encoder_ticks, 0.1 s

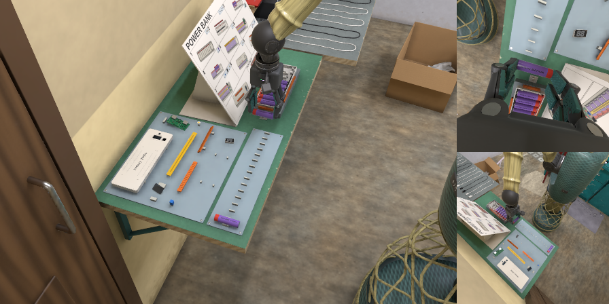R joints 153 15 3 116 -24 -40 -59, 655 -285 77, 0 0 -100, 96 -27 0, 64. Torso joints 519. Camera 650 665 926, 8 -67 -74, -100 -9 -3
3792,2222,2087,3366,1772,1595,1378,64,519

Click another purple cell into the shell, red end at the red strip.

3811,2258,2042,3372,1746,1591,1345,54,520
